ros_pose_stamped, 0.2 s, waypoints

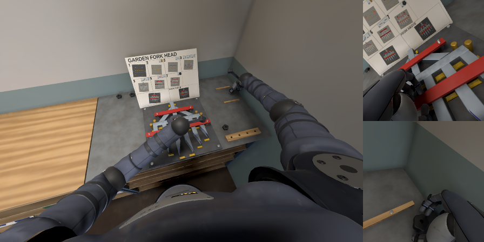R 688 -547 868, 21 15 -97, 59 -81 0, 43, tips 15 18 124, 24 75 125, 6 76 125, -10 40 66, -21 39 60. L 459 -93 886, -1 -4 -100, -100 -4 1, 11, tips 17 -29 107, 18 -64 108, 6 -45 63, -10 -43 56, -22 -42 50. Base. Head -14 56. Camera 120 -18 1477, 54 -14 -83, -25 -97 0
right_pose: {position: {x: 0.6881, y: -0.5466, z: 0.8683}, orientation: {x: -0.943, y: -0.306, z: -0.125, w: 0.040}}
right_gripper: {position: 0.0425}
right_thumb: {thumb_x: 0.0152, thumb_y: 0.0180, thumb_z: 0.1245}
right_index: {index_x: 0.0238, index_y: 0.0755, index_z: 0.1254}
right_middle: {middle_x: 0.0061, middle_y: 0.0756, middle_z: 0.1251}
right_ring: {ring_x: -0.0099, ring_y: 0.0400, ring_z: 0.0659}
right_little: {little_x: -0.0211, little_y: 0.0394, little_z: 0.0595}
left_pose: {position: {x: 0.4589, y: -0.0934, z: 0.8859}, orientation: {x: 0.721, y: -0.692, z: 0.011, w: 0.020}}
left_gripper: {position: 0.0106}
left_thumb: {thumb_x: 0.0166, thumb_y: -0.0288, thumb_z: 0.1070}
left_index: {index_x: 0.0178, index_y: -0.0641, index_z: 0.1084}
left_middle: {middle_x: 0.0063, middle_y: -0.0447, middle_z: 0.0627}
left_ring: {ring_x: -0.0099, ring_y: -0.0429, ring_z: 0.0560}
left_little: {little_x: -0.0219, little_y: -0.0418, little_z: 0.0505}
base: {forward: 0.0000, left: 0.0000, turn_left: 0.000}
head: {pan: -0.252, tilt: 0.978}

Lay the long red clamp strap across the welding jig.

right_pose: {position: {x: 0.6878, y: -0.5460, z: 0.8689}, orientation: {x: -0.943, y: -0.306, z: -0.126, w: 0.039}}
right_gripper: {position: 0.0427}
right_thumb: {thumb_x: 0.0152, thumb_y: 0.0179, thumb_z: 0.1245}
right_index: {index_x: 0.0237, index_y: 0.0754, index_z: 0.1254}
right_middle: {middle_x: 0.0060, middle_y: 0.0763, middle_z: 0.1258}
right_ring: {ring_x: -0.0099, ring_y: 0.0399, ring_z: 0.0658}
right_little: {little_x: -0.0217, little_y: 0.0395, little_z: 0.0591}
left_pose: {position: {x: 0.4584, y: -0.0934, z: 0.8880}, orientation: {x: 0.721, y: -0.692, z: 0.011, w: 0.020}}
left_gripper: {position: 0.0000}
left_thumb: {thumb_x: 0.0181, thumb_y: -0.0448, thumb_z: 0.0990}
left_index: {index_x: 0.0205, index_y: -0.0480, index_z: 0.0983}
left_ring: {ring_x: -0.0100, ring_y: -0.0431, ring_z: 0.0559}
left_little: {little_x: -0.0215, little_y: -0.0418, little_z: 0.0504}
